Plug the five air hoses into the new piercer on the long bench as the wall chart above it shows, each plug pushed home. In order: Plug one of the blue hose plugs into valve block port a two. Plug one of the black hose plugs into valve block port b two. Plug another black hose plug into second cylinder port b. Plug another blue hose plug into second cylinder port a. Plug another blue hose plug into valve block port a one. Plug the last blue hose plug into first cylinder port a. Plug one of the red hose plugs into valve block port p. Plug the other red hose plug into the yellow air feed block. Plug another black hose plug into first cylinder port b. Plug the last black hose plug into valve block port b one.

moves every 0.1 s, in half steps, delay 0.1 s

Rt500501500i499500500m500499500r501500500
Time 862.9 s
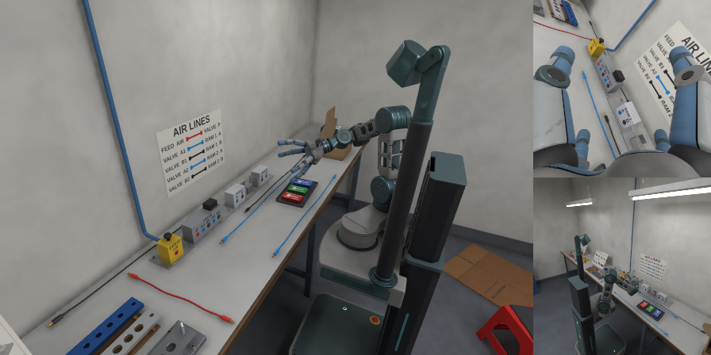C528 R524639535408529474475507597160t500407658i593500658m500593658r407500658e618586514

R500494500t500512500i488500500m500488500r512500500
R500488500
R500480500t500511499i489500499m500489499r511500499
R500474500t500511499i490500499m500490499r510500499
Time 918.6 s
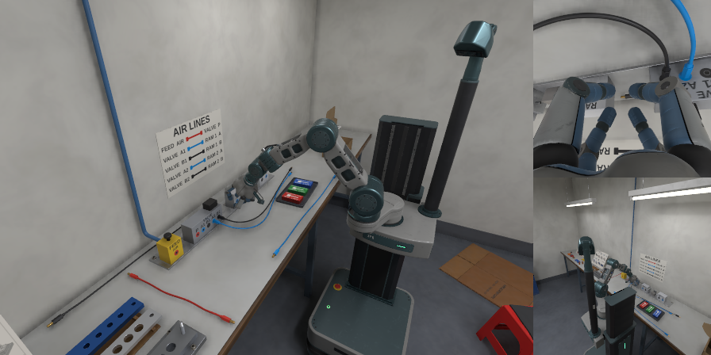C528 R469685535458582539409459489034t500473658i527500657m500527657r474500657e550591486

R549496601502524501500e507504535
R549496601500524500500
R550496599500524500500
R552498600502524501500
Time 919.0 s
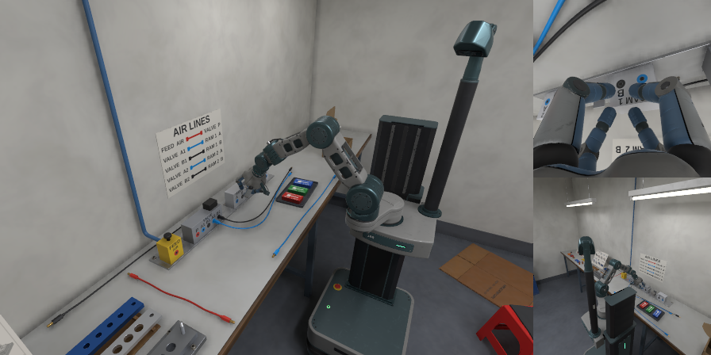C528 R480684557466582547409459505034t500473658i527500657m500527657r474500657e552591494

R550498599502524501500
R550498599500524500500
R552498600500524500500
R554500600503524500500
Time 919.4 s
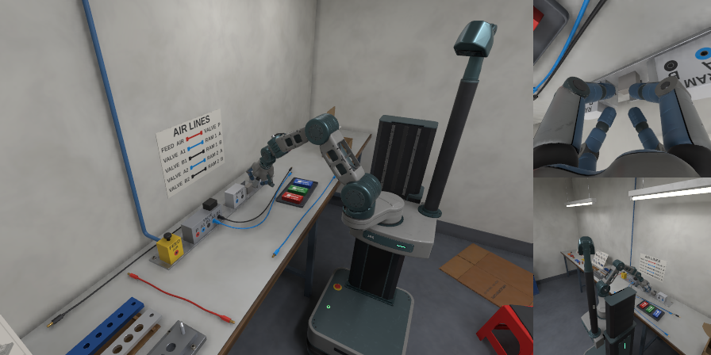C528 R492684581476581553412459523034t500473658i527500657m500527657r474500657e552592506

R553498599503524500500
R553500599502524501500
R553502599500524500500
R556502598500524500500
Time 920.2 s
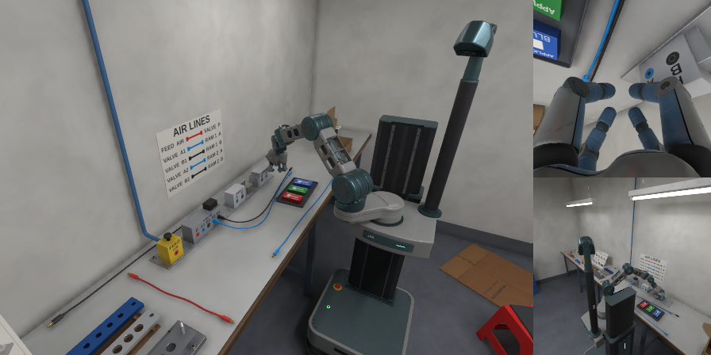C528 R514684620494581559424458550034t500473658i527500657m500527657r474500657e551598528

R554504594502524501500
R551504590503524500500
R547504582503522500500
R542502572502518501500
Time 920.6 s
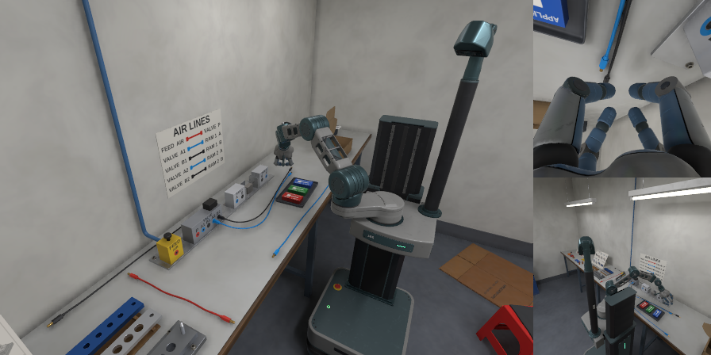C528 R526685640505580560434458562034t500473658i527500657m500527657r474500657e551604543

R536502560500514500500
R532502552500514500500
R524502542503510500500
R519502533503508500500
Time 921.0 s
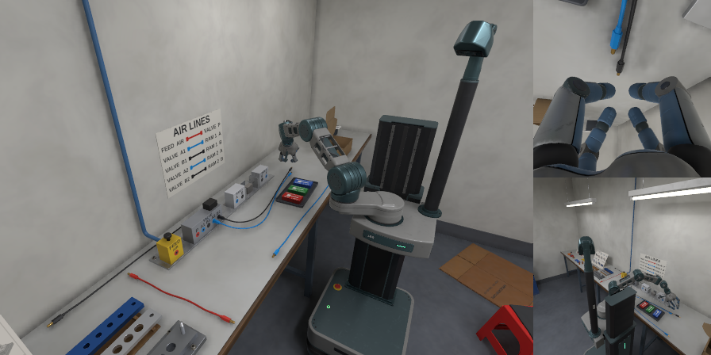C528 R534685654512580558442458570034t500473658i527500657m500527657r474500657e552609554

R510500517
R504500505500502500500
R500498500
hold
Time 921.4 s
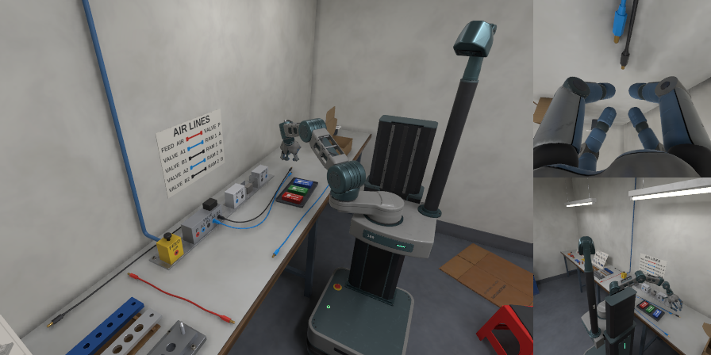C528 R537686658514580559445458572034t500473658i527500657m500527657r474500657e552611557

R500504500
R498518503
R497536508
R496554512
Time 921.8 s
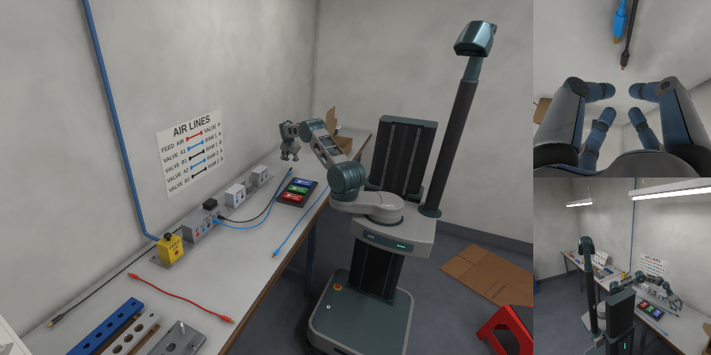C528 R537687658515580559445457572034t500473658i527500657m500527657r474500657e551612558

R496562512500502500500
R496560509
R495552507
R499540502e497528505
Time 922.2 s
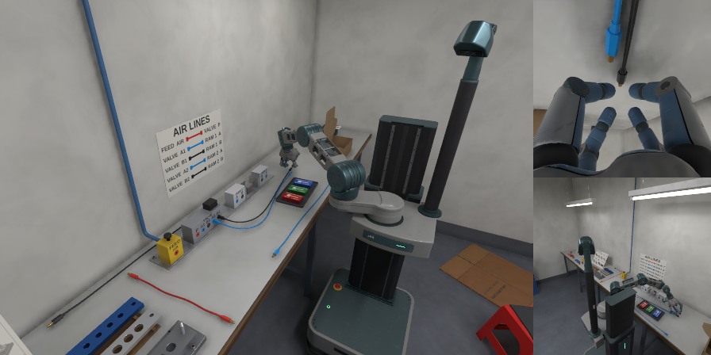C528 R536699661515580558445458572034t500474658i527500657m500527657r474500657e550619562

R500528500
R498514499
hold
Ri500500501
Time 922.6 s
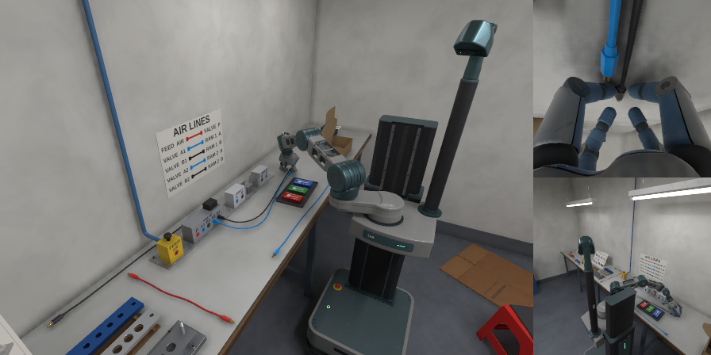C528 R536705661515580559445457572033t500474657i526500657m500527657r474500657e549624563

hold
Rt500504500i496500500m500495500r505500500
Ri495500500
Rt500505500m500495500r505500500
Rt500505500i496500500m500495500r505500500
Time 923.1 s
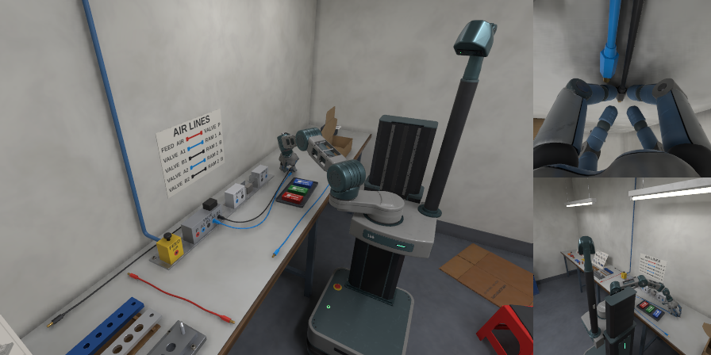C528 R536706661515580558445458572026t500478657i522500657m500523657r478500657e549624563

Rt500505500i495500500m500495500r505500500
Rt500505500i495500500m500495500r505500500
Rt500506500i494500500m500495500r505500500
Rt500506499i493500499m500495500r505500500
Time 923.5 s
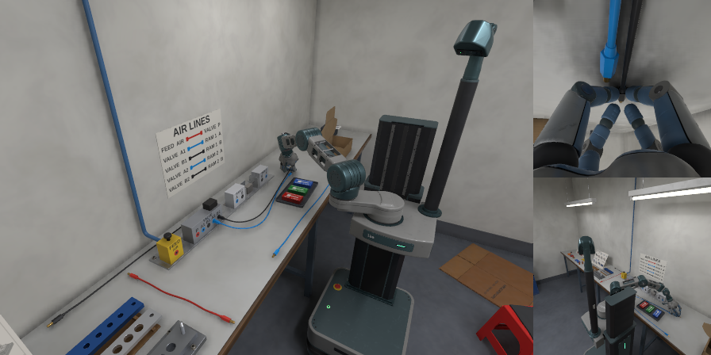C528 R536705661515580559445457572016t500482658i520500658m500517657r483500657e549624563

Rt500507499i492500499m500495500r505500500
Rt500508499i491500498m500495500r505500500
Rt500508499i490500498m500495500r505500500
Rt500510498i489500497m500494500r505500500
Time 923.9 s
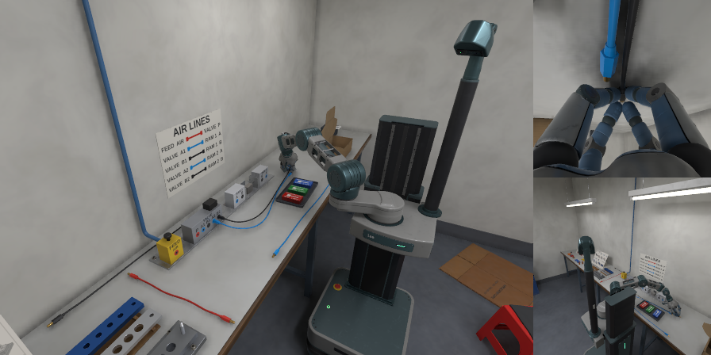C528 R536705661515580559445457572009t500484660i519500660m500512658r488500658e549624563

Ri488500497m500494499r506500499
R502504501t500508497m500496499r504500499
Rt500521489i469500483m500477486r523500486
Rt500534477i452500464m500459467r541500467
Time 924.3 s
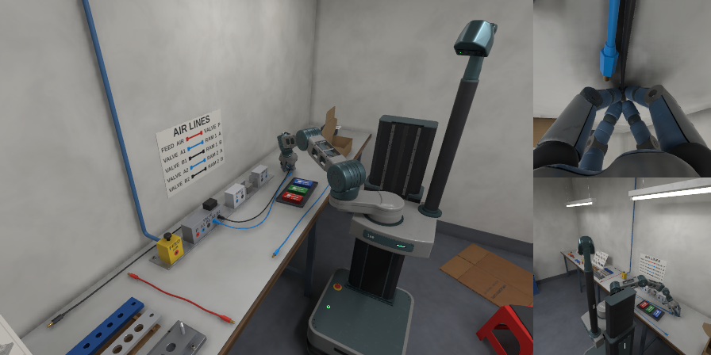C528 R535705661515580559445457572005t500486661i519500662m500511659r490500659e549623563

Rt500541467i442500445m500450450r550500450
Ri444500446m500452451
Ri446500448m500453452r548500451
Ri447500449
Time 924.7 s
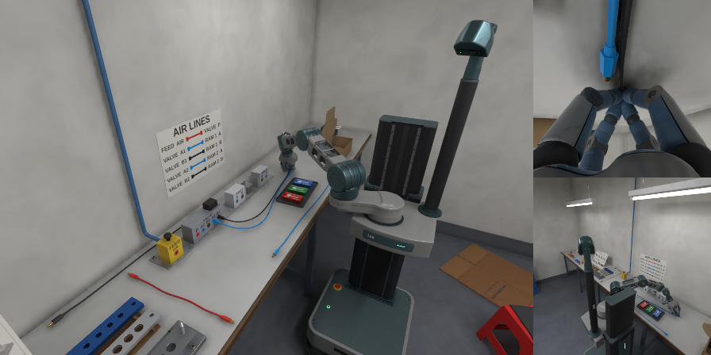C528 R535705661515580559445457572001t500488660i514500660m500507658r492500658e549624563

hold
R502502501
R502492501500498500500
R502476501500496500500
R502452497500494500500
R506432492500492500500
R512416486500488500500
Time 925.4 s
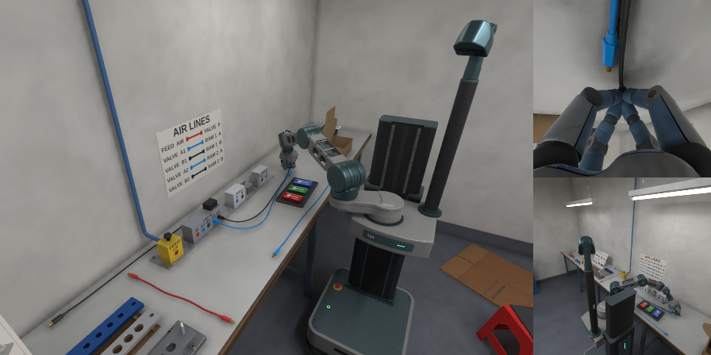C528 R536700661513580559443457571001t500488660i514500660m500507658r492500658e551620562

R521404481500482500500
R528400474500478500500
R533400467497474500500
R535404461497472500500
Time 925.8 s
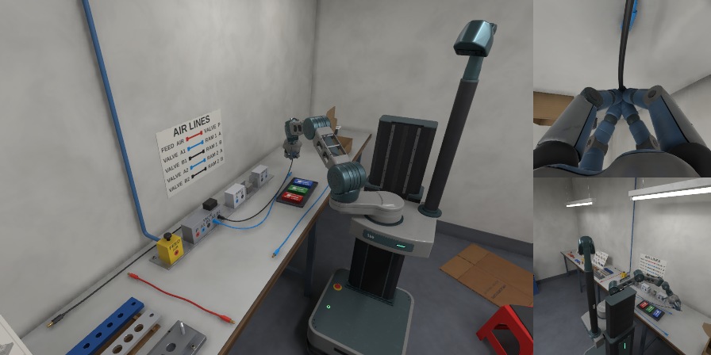C528 R539681657506579561435457563001t500488660i514500660m500507658r492500658e557606554

R536406457498472499500
R532408451498470499500
R527410448497466500500
R520418443497464500500
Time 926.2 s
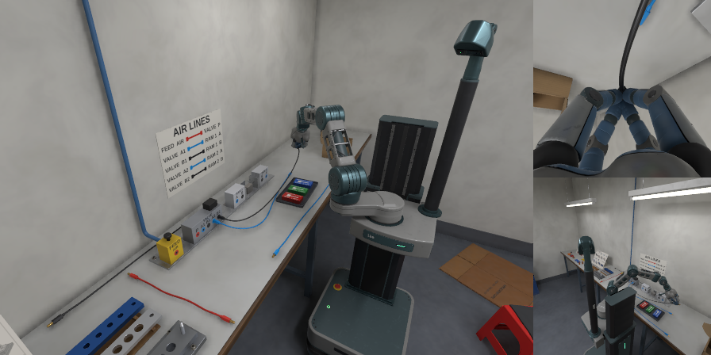C528 R546661648494580560423458548001t500488660i514500660m500507658r492500658e568591541

R511430439498462499500
R497454439498462499500
R483476441497462500500
R466502444497462500500
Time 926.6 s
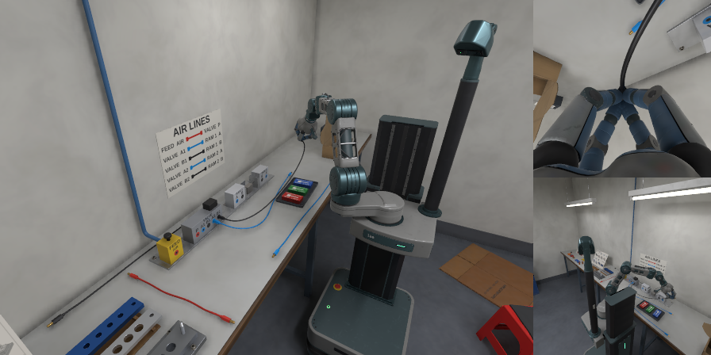C528 R548647635479580556413458527001t500488660i514500660m500507658r492500658e575583529

R452526447497462500500
R441550451497462500500
R435564457500464500500
R433572460500468500500
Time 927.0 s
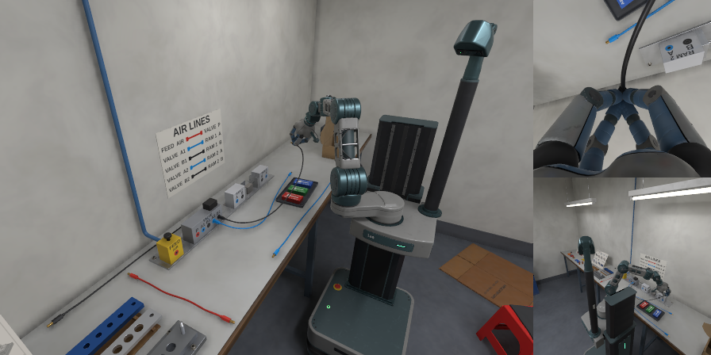C528 R538651624465581547409458503001t500488660i514500660m500507658r492500658e576582525

R432574462500470500500
R434578465497472500500
R435578467497474500500
R440572470500478500500
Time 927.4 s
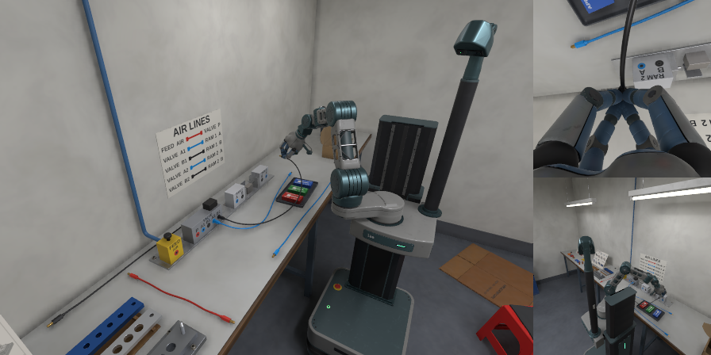C528 R524667616455581538411458483001t500488660i514500660m500507658r492500658e573585529

R447564475502480501500e480534518
R459550481500486500500e484528513
R472536488500490500500
R485518494
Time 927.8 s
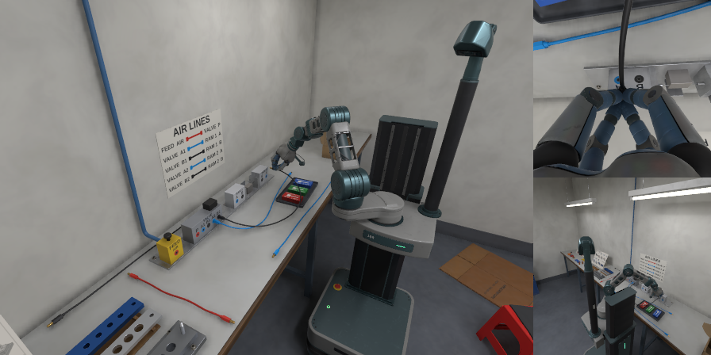C528 R511681610450581531414458469001t500488660i514500660m500507658r492500658e568593534

R497506498500498500500
hold
hold
Rt500539471m500468473r533500472
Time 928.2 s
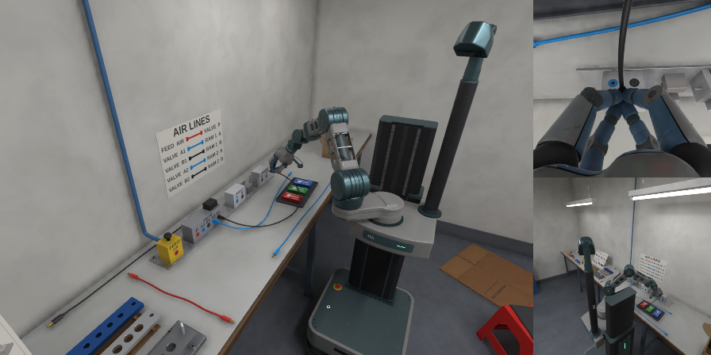C528 R510683609449581530415459468001t500488660i514500660m500507658r492500658e568593535

R500498500m500509500r491500500
hold
Rm500509500r492500500
hold
hold
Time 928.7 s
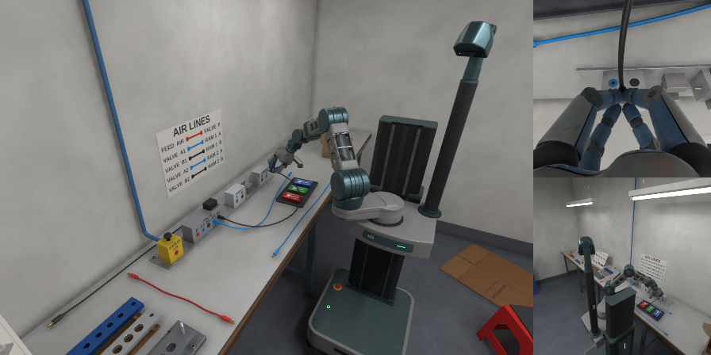C528 R510683609449581530415459468008t500488660i514500660m500515657r484500658e568593535

hold
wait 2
R494522491
R487544484502502501500
R482554480
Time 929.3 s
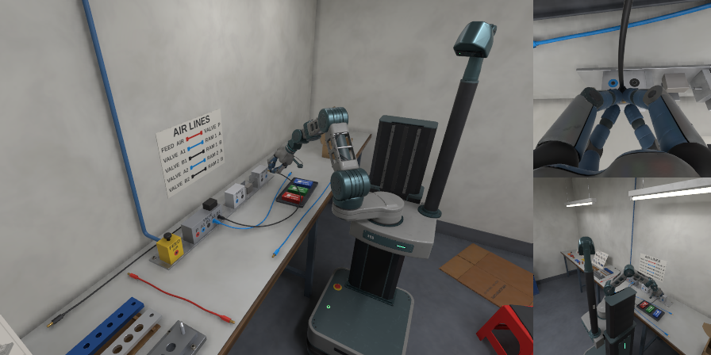C528 R510684609449581530415458468011t500488660i514500660m500518657r482500658e568593535

R479552481502502504500
R480540491
R478526499
R481510506
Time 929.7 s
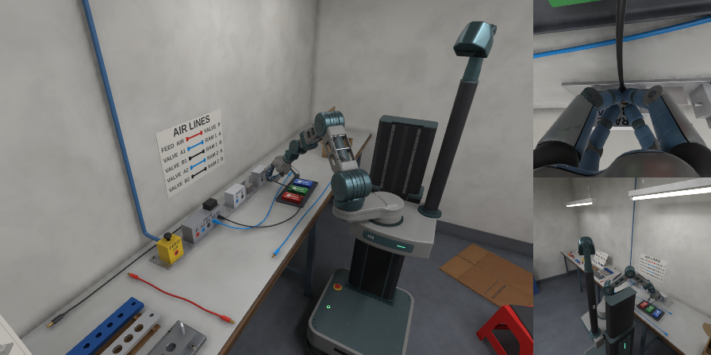C528 R506695605448580531415457469011t500488660i514500660m500518657r482500658e565598536

R484502508
R487500505
R487498505
R491498506
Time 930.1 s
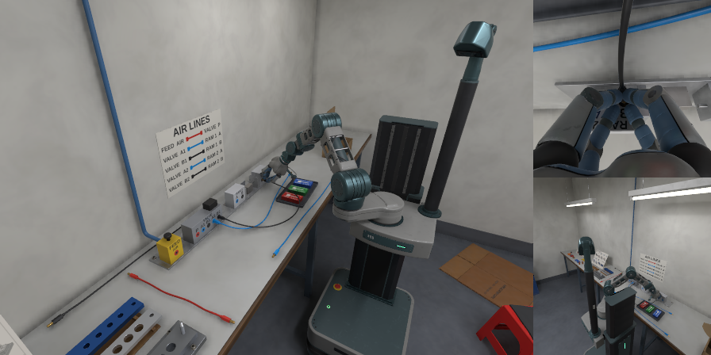C528 R502696607448580531415457469011t500488660i514500660m500518657r482500658e562599538

R489498505
hold
R492498504
hold
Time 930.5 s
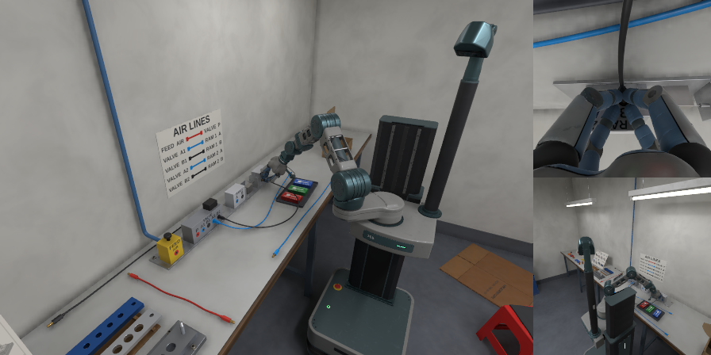C528 R501696607449580531415457469011t500488660i514500660m500518657r482500658e562600538

hold
Rm500491500r508500500
hold
Rm500493500
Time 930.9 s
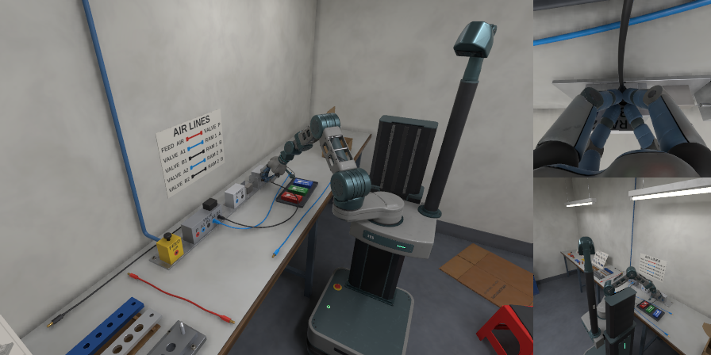C528 R501696608449580531415457469007t500488660i514500660m500514658r486500658e561600539

hold
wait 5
R489498505
R481496509
R476494513
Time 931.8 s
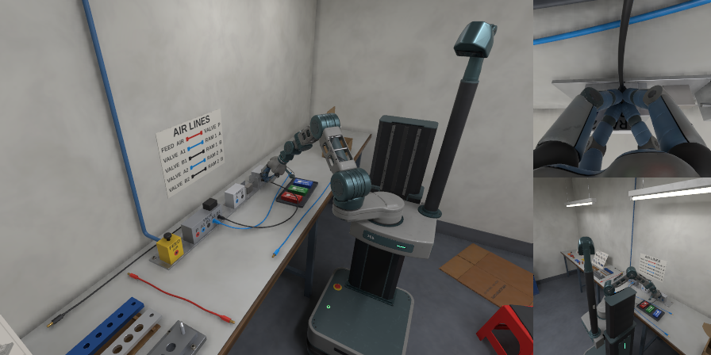C528 R500697608449580531415458469004t500488660i514500660m500511658r488500659e561600539

R471494514
R468494514
R471494514
R471494514
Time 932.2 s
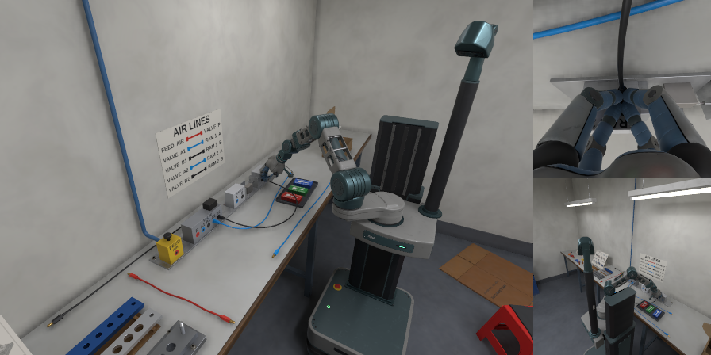C528 R499696609450581530414459470004t500488660i514500660m500511658r488500659e560601540

Rm500498499
Rm500497499
Rm500496498
R474494513m500498499
R483496507m500499499
R493498503
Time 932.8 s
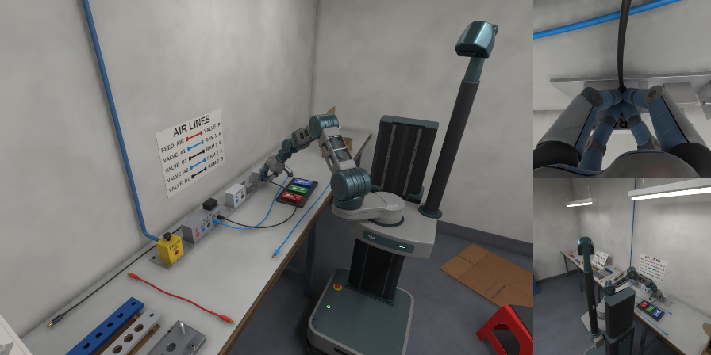C528 R499696609451582530414459470003t500488660i514500660m500510658r488500658e559601540

R501498498
R505498496
R508500496
hold
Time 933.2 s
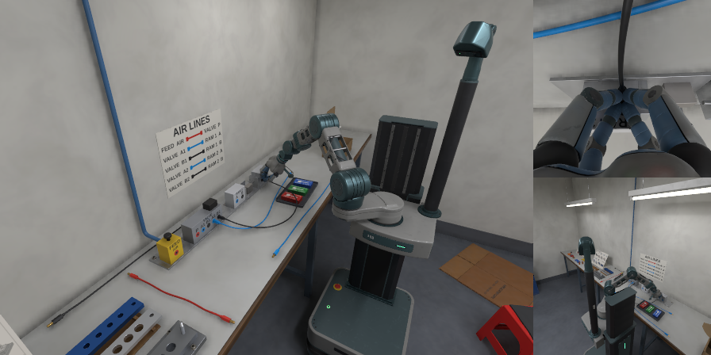C528 R499696608448580531415457469004t500488660i514500660m500511658r488500659e561600539

hold
R503500500t500531480i456500465m500499500r502500499
R500500500t500511495i483500491r501500500
Rt500499500i501500500m500501500r499500500
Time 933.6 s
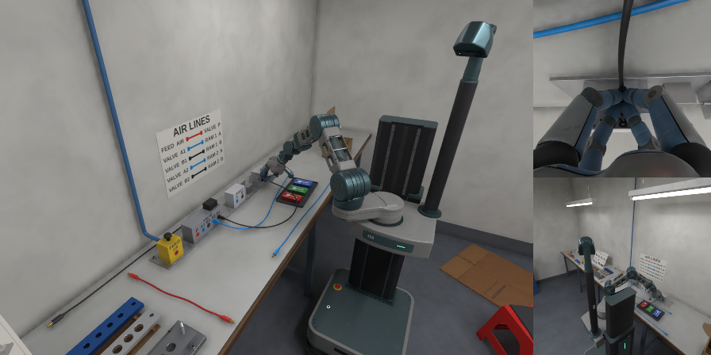C528 R499696608448579532415457469004t500488660i514500660m500511658r488500659e561601539

R501498498t500497500i503500500m500503500r497500500
R505498496t500495499i504500499m500505499r495500499
R512496494t500484497i513500497m500517499r485500499
R519488491500502500500t500483496i515500496m500514499r488500499
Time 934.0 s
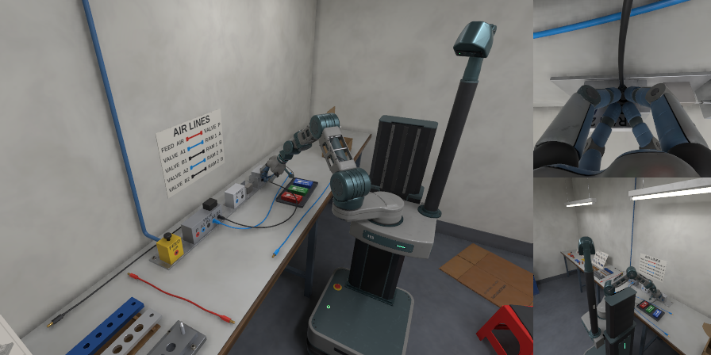C528 R500696608448580531415457469013t500483660i519500659m500515658r484500658e561600539

R522476489500504500500t500491498i508500498m500509500
R524462490500508500500t500500499i501500500
R525456496500512500500t500503501i497500501
R523462506498518499500
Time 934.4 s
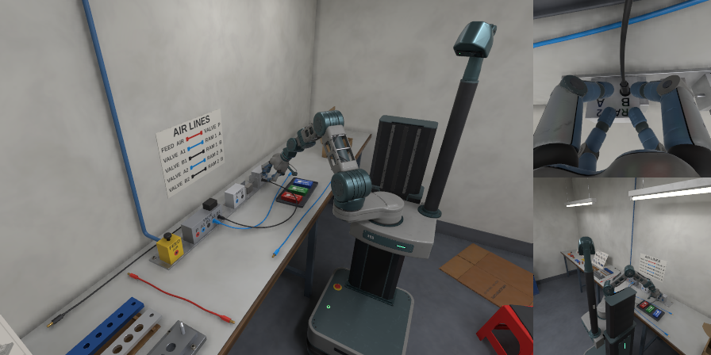C528 R504690606449579534414457472036t500472657i529500657m500527657r473500658e564596535

R521474519498524499500t500502500i498500500
R518484530500528500500t500501500
R521490537500532500500
R522492542501536498500
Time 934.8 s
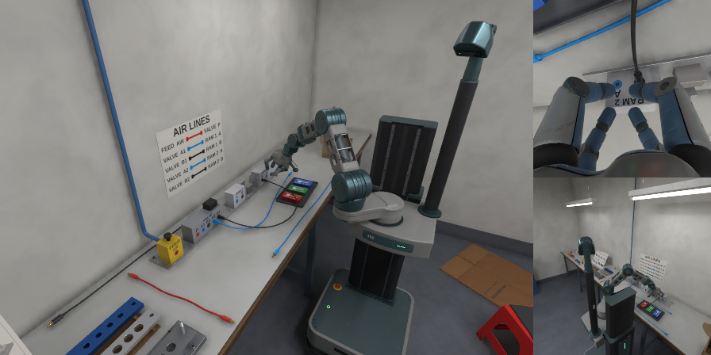C528 R509685611456580542410457489034t500473658i527500658m500527657r473500658e565593530

R523494543501536498500
R524496542500536500500
R526496543500538500500
R528496544500538500500
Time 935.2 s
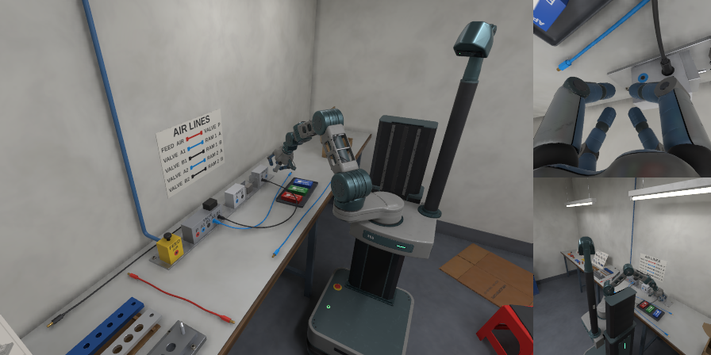C528 R515684620469580551411457513034t500473658i527500658m500527657r473500658e562594531

R527498541501538498500
R529500538501538498500
R526500536500538500500
R527502534500538500500
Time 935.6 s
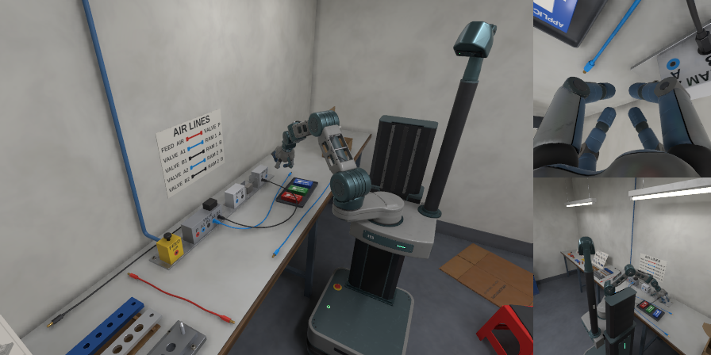C528 R521683629485580558417457537034t500473658i527500658m500527657r473500658e559596534

R529504535501536498500
R527506531501534498500
R526504528500534500500
R523504523500530500500
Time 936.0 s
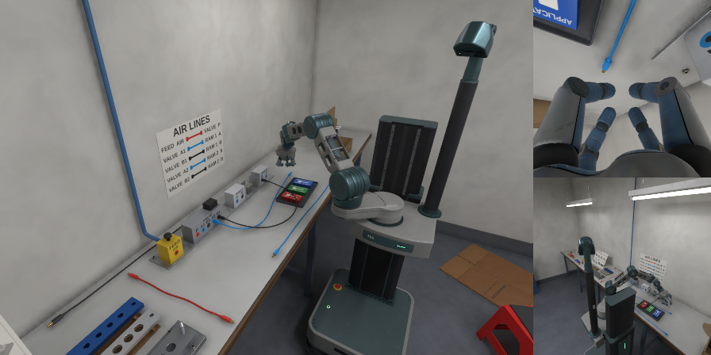C528 R527684636500580560430458557034t500473658i527500658m500527657r473500658e555600538

R521504519501526498500
R517504517501522498500
R516504516500520500500
R514504512500516500500
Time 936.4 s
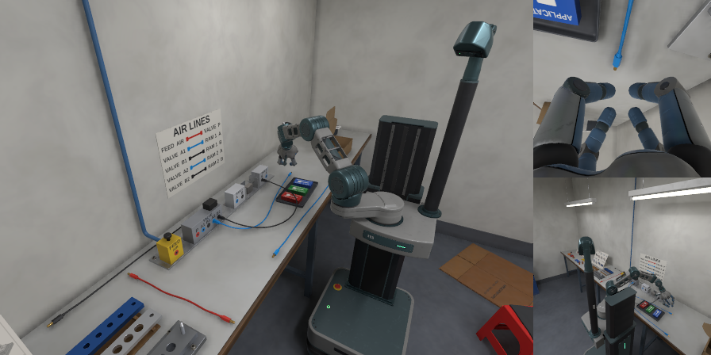C528 R532685640511580559441458569034t500473658i527500658m500527657r473500658e551604542

R509502509500512500500
R507502505
hold
hold
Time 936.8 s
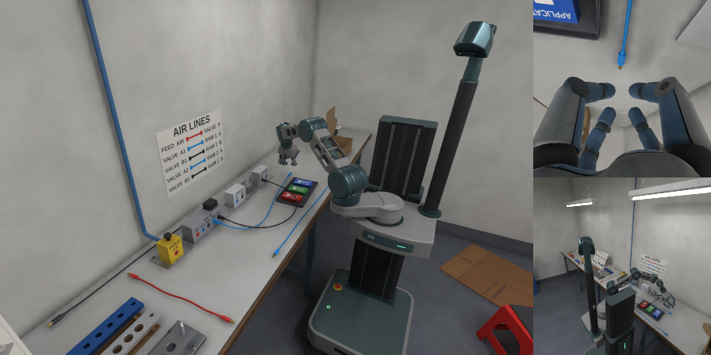C528 R534686642516580557447458573034t500473658i527500658m500527657r473500658e550606545

hold
R499518502
R500538507501502498500
R500554510
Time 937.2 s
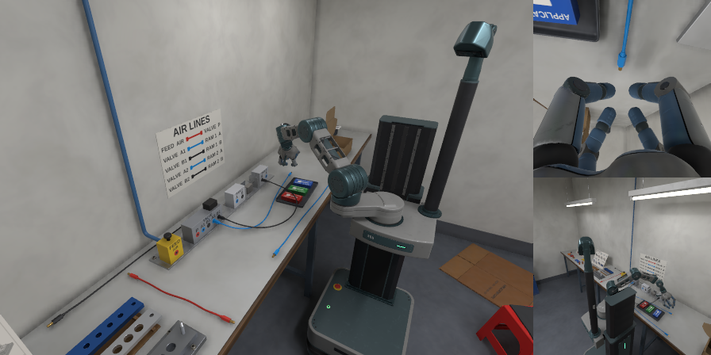C528 R534688642516580558447458573034t500473658i527500658m500527657r473500658e550607545

R500562510502504501500
R500560507
R499552504
R500540500
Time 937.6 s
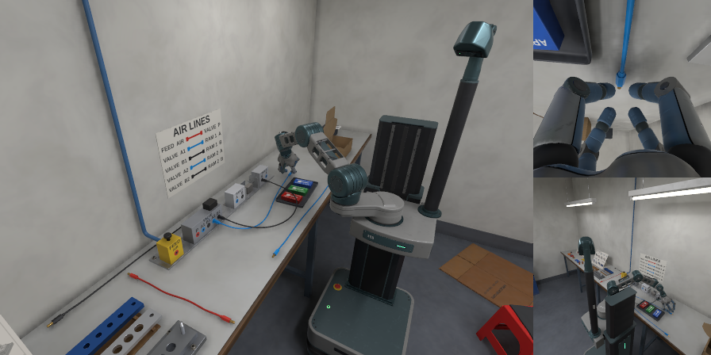C528 R534702644517580558448457574034t500473658i527500658m500527657r473500658e547615550

R500528500
R500514500
hold
hold
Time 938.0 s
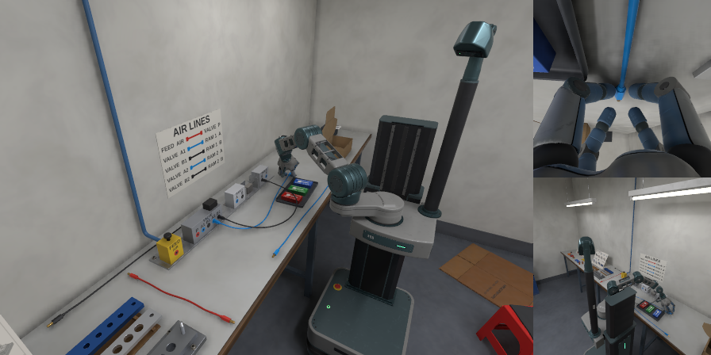C528 R534705644517580558448457574034t500474657i526500657m500527657r473500658e547617551

Rt500503500i497500500m500496500r504500500
Rt500505500i495500500m500495500r505500500
Rt500505500m500495500r505500500
Rt500505500i495500500m500495500r505500500
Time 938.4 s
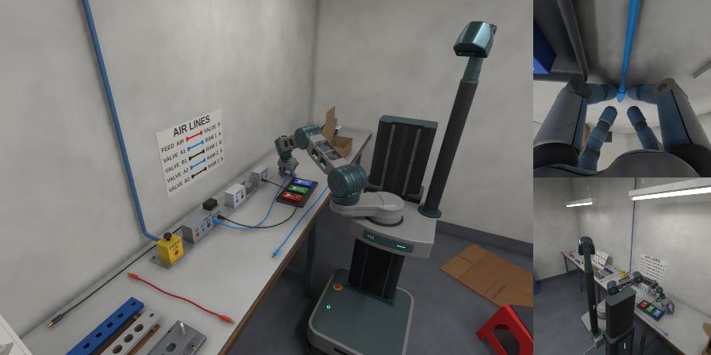C528 R534705644517580558448457574026t500478657i523500657m500523658r477500658e547617551

Rt500505500i495500500m500495500r505500500
Rt500505500i495500500m500495500r505500500
Rt500506500i494500500m500495500r505500500
Rt500506499i493500499m500495500r505500500
